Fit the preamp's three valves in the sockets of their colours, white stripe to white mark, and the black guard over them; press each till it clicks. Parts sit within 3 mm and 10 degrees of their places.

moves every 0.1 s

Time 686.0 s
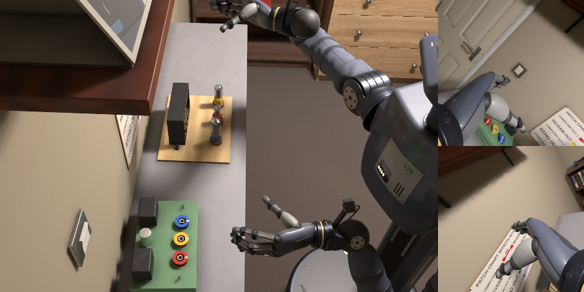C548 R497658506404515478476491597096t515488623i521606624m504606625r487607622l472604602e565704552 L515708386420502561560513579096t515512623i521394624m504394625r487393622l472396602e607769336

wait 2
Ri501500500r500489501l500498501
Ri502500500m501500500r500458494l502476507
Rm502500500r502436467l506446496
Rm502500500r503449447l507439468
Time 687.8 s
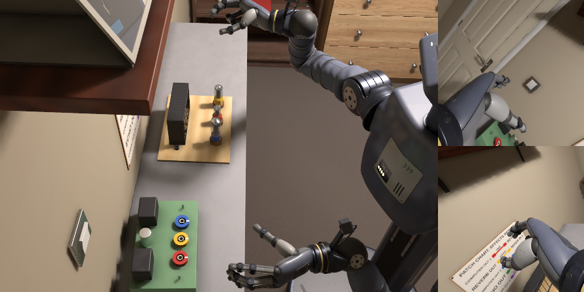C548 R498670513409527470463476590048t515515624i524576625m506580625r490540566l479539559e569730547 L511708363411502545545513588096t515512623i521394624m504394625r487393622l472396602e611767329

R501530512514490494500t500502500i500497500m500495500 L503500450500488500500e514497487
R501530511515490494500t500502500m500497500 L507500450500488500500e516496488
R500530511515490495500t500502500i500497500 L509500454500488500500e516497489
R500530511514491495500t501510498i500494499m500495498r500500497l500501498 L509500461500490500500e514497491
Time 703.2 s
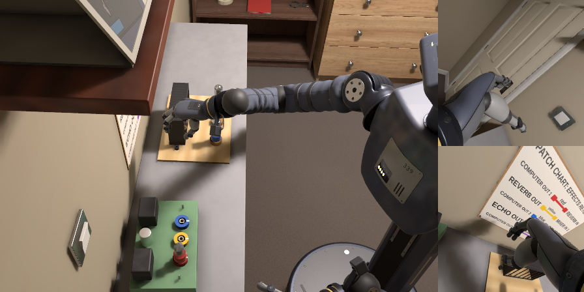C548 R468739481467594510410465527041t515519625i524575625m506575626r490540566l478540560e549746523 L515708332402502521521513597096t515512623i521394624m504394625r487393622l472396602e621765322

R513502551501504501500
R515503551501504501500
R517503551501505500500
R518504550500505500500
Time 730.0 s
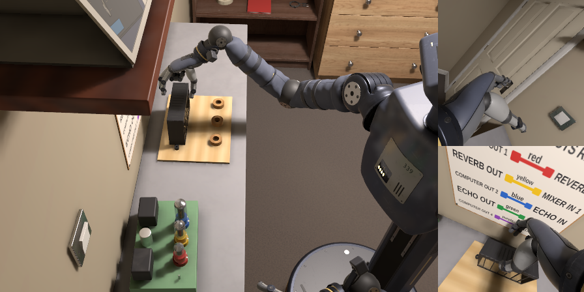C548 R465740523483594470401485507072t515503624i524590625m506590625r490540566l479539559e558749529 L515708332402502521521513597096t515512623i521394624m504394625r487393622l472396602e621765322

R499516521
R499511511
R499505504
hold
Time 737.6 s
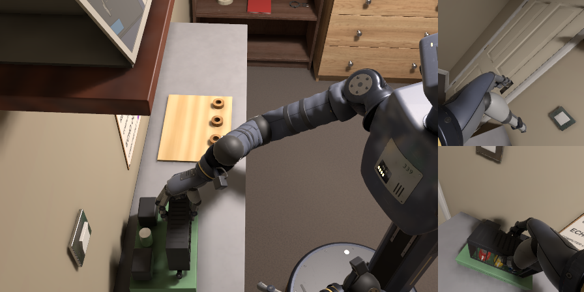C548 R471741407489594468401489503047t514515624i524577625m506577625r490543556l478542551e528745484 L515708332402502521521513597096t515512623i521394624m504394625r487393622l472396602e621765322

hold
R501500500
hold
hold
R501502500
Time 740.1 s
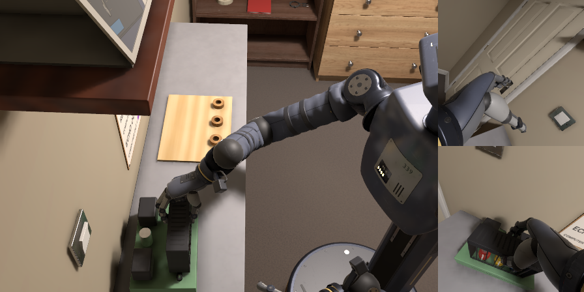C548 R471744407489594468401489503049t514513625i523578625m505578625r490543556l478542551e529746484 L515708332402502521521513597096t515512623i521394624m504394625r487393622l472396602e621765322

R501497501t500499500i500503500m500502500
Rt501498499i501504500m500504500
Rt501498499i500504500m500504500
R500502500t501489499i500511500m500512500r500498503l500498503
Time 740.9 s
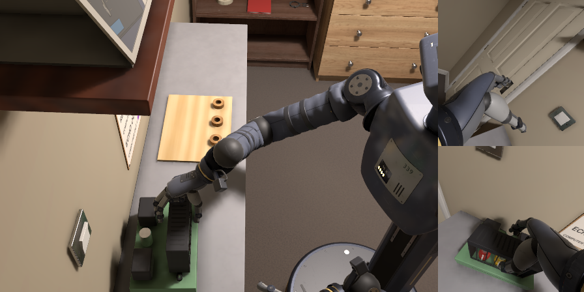C548 R471743407489594468401489503074t515502624i524591625m506591625r490541562l478540556e529746484 L515708332402502521521513597096t515512623i521394624m504394625r487393622l472396602e621765322

Rm500499500r500500502l500500502
hold
R500497500t500501500r500500502
R501491500r500500502l501500502
R502482501
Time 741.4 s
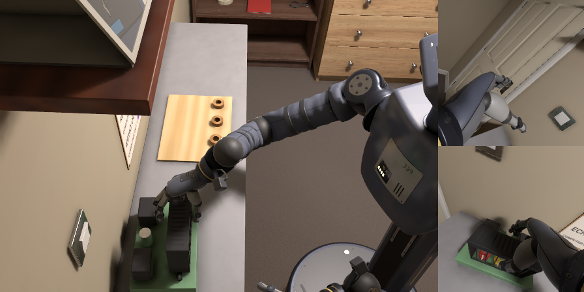C548 R471742407489594468401489503072t515503625i524590625m506590625r490541565l478540558e528745483 L515708332402502521521513597096t515512623i521394624m504394625r487393622l472396602e621765322

R504475502r500499501e492487498
R511471506e492486501
R520470511
R530474517
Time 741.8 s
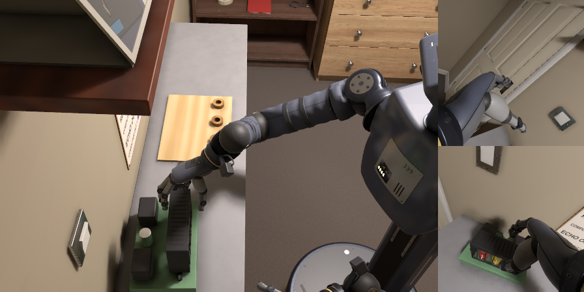C548 R475732409489594468401489503072t515504625i524590625m506590625r490540566l479540559e525740484 L515708332402502521521513597096t515512623i521394624m504394625r487393622l472396602e621765322

R537478521
R538483521e498491519
R534486519e495483525
R524490514e495484520
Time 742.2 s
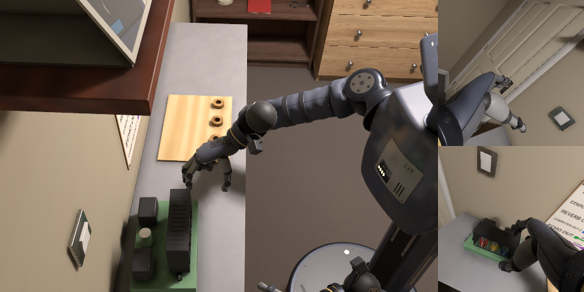C548 R491722418488594468401489503072t515504625i524590625m506590625r490540566l479540559e524736491 L515708332402502521521513597096t515512623i521394624m504394625r487393622l472396602e622765322

R515494509e497490512
R507498504e499495506
hold
hold
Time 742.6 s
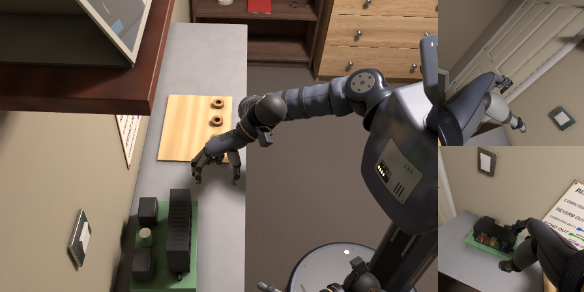C548 R495721421489594468401489503072t515504625i524590625m506590625r490540566l479540559e524734494 L515708332402502521521513597096t515512623i521394624m504394625r487393622l472396602e621765322

hold
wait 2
R500500499
hold
hold
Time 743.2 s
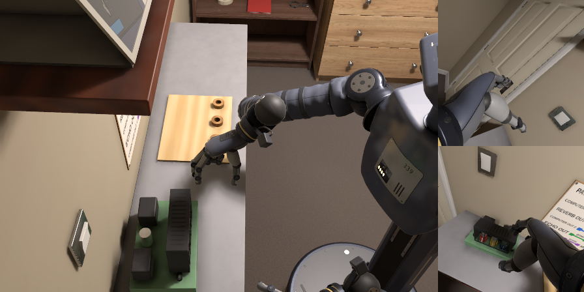C548 R495721420489594468401489503072t515504625i524590625m506590625r490540566l479540559e524734494 L515708332402502521521513597096t515512623i521394624m504394625r487393622l472396602e621765322

hold
hold
hold
hold
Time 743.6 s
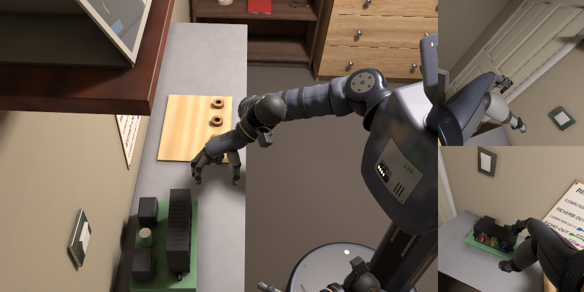C548 R495721420489594468401489503072t515504625i524590625m506590625r490540566l479540559e524734494 L515708332402502521521513597096t515512623i521394624m504394625r487393622l472396602e621765322

hold
hold
hold
hold
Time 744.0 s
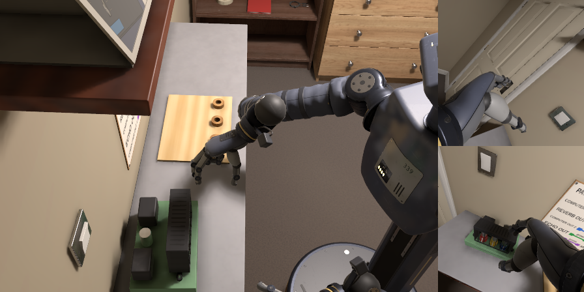C548 R495721420489594468401489503072t515504625i524590625m506590625r490540566l479540559e524734494 L515708332402502521521513597096t515512623i521394624m504394625r487393622l472396602e621765322

done
